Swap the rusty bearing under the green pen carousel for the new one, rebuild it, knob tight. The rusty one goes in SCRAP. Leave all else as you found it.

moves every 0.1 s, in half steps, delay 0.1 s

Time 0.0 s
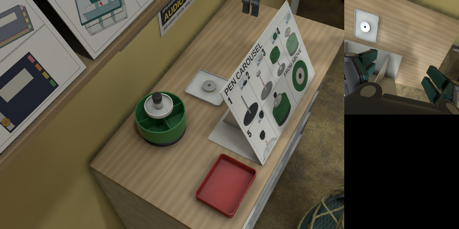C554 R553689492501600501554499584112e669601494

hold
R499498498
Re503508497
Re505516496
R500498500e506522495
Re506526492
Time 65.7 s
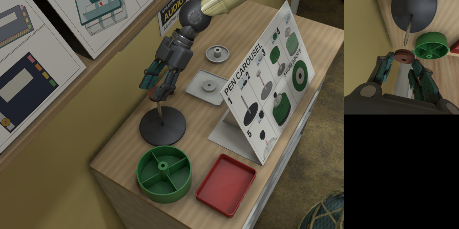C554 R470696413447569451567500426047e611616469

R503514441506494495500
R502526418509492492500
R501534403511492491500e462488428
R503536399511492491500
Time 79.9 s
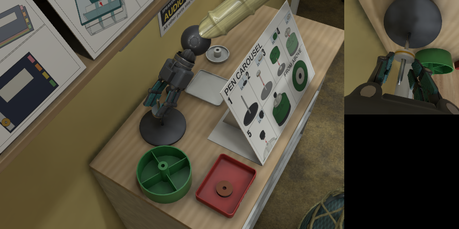C554 R469722415446568451567500425046e604626474

R500572500e476542518
R500550500e483530511
R500528500e491518505
R500516500e494510502
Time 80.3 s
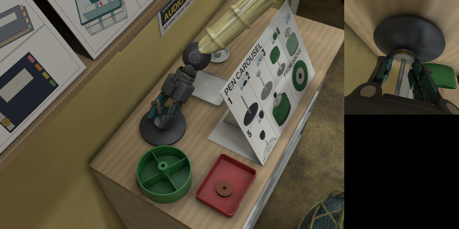C554 R469736415446568451567500425046e599635478

R500506500e498504501
Re497502500
hold
hold
R500500500
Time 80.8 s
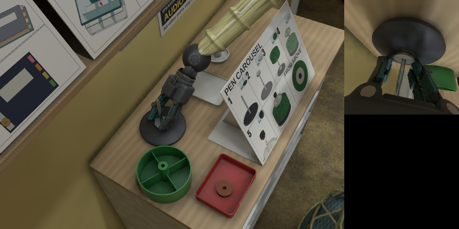C554 R469737415446568451567499425046e599637478

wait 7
R500500500500500500518
hold
R503500500502498499500
R511490507
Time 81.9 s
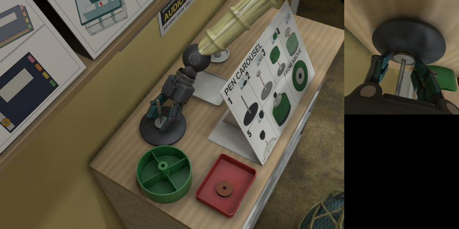C554 R469737415446568451567499425062e599637478

R518476516500502500500
R531454529
R541438534500500500500
R532418523503496500500
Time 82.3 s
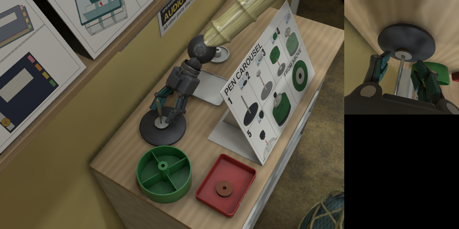C554 R474730420446568451566500425064e604632480

R517406504504494499480
R504400486504492499500e529448469
R498406473504492499500e518456465
R497436471509488498500e502468465
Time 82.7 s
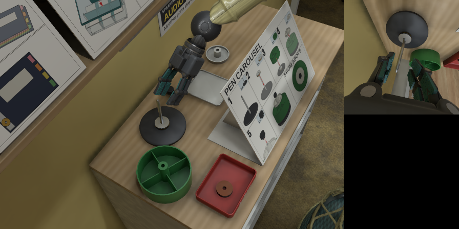C554 R478710420448570451570501428044e614621477

R496466470513480497500e489482468
R496486470516474497500
R497490471517472499500
R499492470519472498500
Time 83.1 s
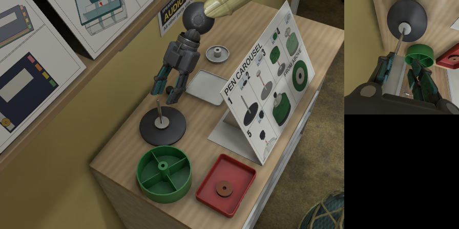C554 R477703414457576451580507441044e612616470

R497496468519472498500
R497500461519470498500
R497500458519470498500
R497500458520470499500
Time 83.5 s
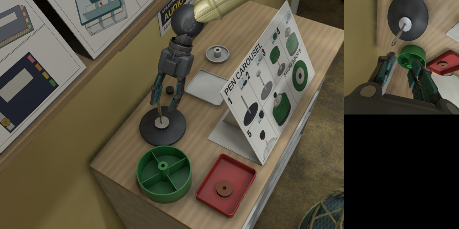C554 R477702406469583454591513461044e607615462

R497500458519472498500
R495500460519472498500e469506459
R495500460519472498500
R497500458519470498500
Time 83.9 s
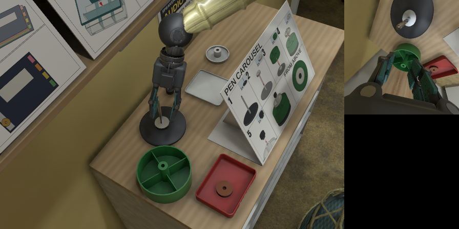C554 R476702398479589460597515482044e600615452

R497500458519470498500
R495500460519472498500
R497502461520472499500
R498502466520470499500
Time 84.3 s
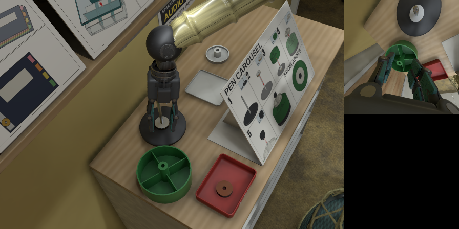C554 R475702388489595470599514509044e594616442

R497502468519470498500
R497506474519470498500e476512458
R498510473520472496500e477512459
R498516466519472498500
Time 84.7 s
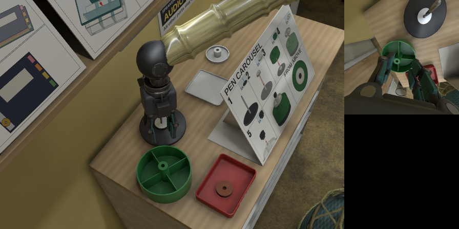C554 R475703382496598483594509533044e589618431

R496526457519472498500
R495550453517474499500
R495568453514480499500e467534463
R498562466510486500500e470538491
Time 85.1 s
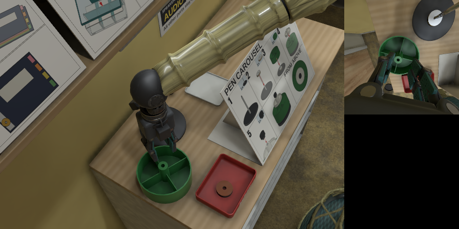C554 R474712373500600496585502552044e583621420

R499542483506490501500e480526501
R501518494
R500504497
R500500500500500500500
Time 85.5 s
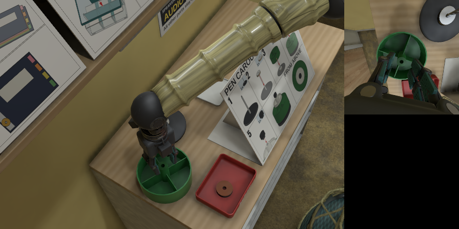C554 R473719369500600500582500557044e578627419

hold
hold
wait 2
R500510500
R502520499
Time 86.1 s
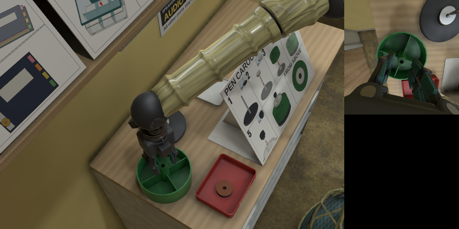C554 R473719369500600500582500557044e578627419

R502532499
R500538500
R501534502
R501524502
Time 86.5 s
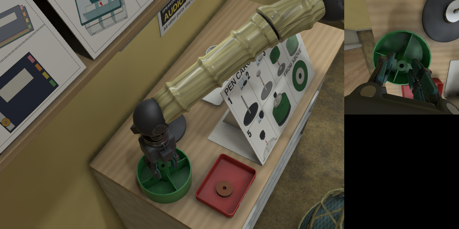C554 R474727369501600500582500557044e576629418

R502514499
R502508499
hold
R500500500
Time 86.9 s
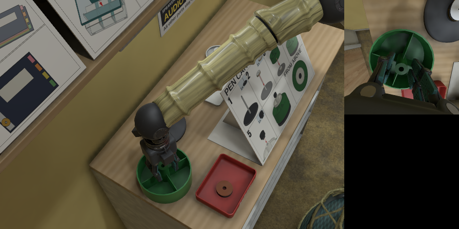C554 R474730369500600500582500557044e576630418

R500500500500500500460
R500500500500500500460
R500500500500500500460
R500498500500500500468
hold
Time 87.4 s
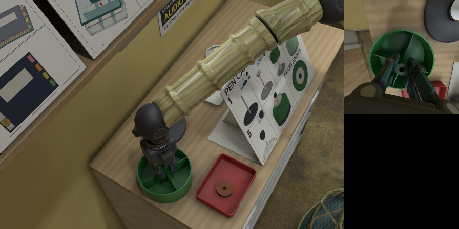C554 R474730369500600500582500557024e576630418

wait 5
R502498499
hold
hold
hold
R500478500e504496505
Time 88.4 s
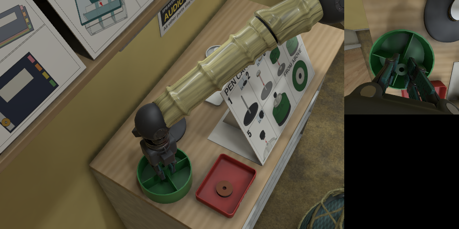C554 R474730369500600500582500557023e576630418

R500458503e508488506
R501440507500496500500e514482507
R499428514500490500500e517480512
R498426523500478500500e517484520
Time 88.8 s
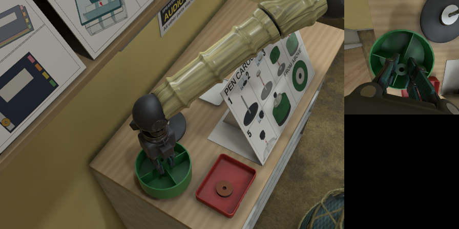C554 R474720370500600500581500559023e577628419

R499430527500468500500e513488528
R498428533500466500500e513490531
R498426538500464500500e514490530
R497432541500464500500e511494530
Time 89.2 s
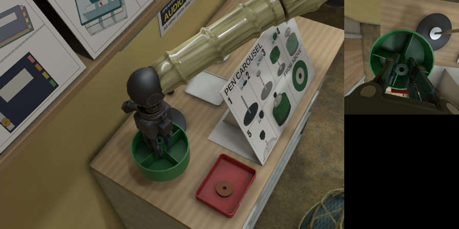C554 R473704376500600500565500576023e581625425

R497440544500464500500e510498531
R496454542500466500500e507502531
R496468539500466500500e503504529
R498480535503464500500e502506527
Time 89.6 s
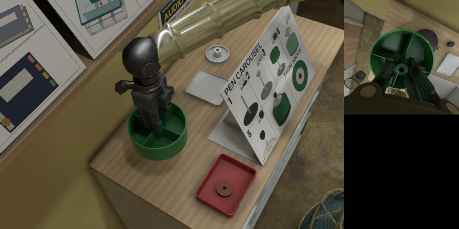C554 R472692386500600500542500591023e583624432

R497486531500464500500
R499488530500464500500
R498490533500464500500
R498494533500466500500
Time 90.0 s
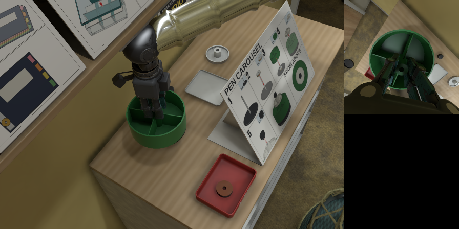C554 R472690392500600500518500598023e583626438

R498496533500466500500
R498498535500464500500
R498496538500464500500e500518531
R496498537500464500500e500518531
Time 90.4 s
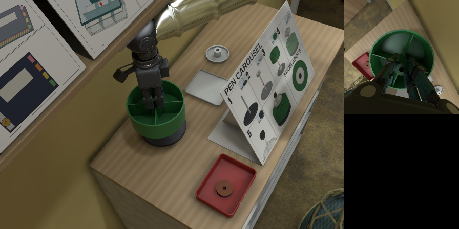C554 R471689401501600500487500599023e584628444

R498500535500464500500e500516528
R498498535501466502500
R498498535501466502500
R498498535500466500500
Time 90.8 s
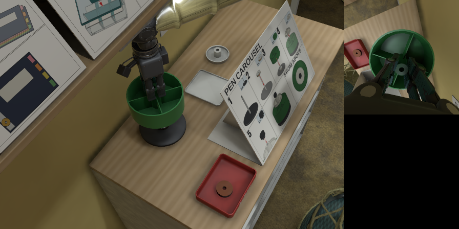C554 R471689409500600500461500592023e584632450

R498498533500468500500
R498498525500476500500
R500498516500484500500
R501500507502490499500
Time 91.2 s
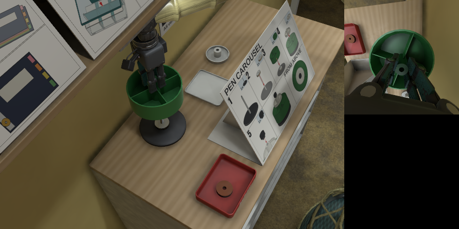C554 R470689415500600500442500582023e584634454

hold
R499498498
hold
hold
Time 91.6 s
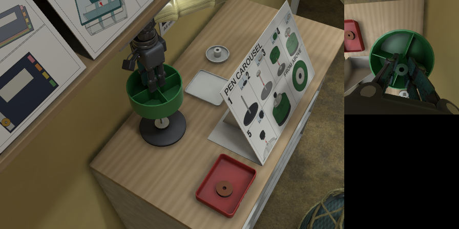C554 R470689416501600500440500580023e584634454

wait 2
R502500499
R503504500
R503508500
R502508499e499510511
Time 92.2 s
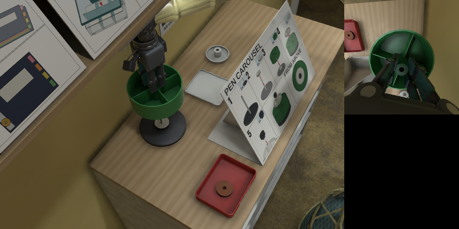C554 R470690416501600500440500580023e584634455

R500508500e498510510
R498508501497500500500e498506504
R502504499
R502504499
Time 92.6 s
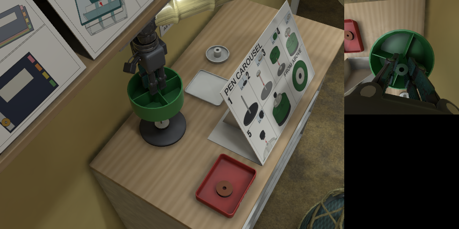C554 R470692416501600499440501580023e584636456

R500506500
R500508500
R502506499
hold
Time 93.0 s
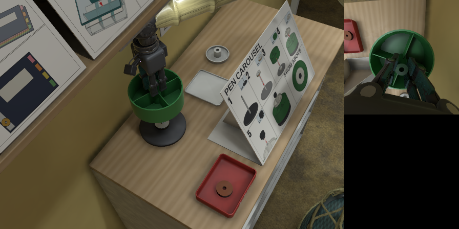C554 R470694416501600499440501580023e584636457

hold
hold
R500514500
R500534500
R500558500e493520514
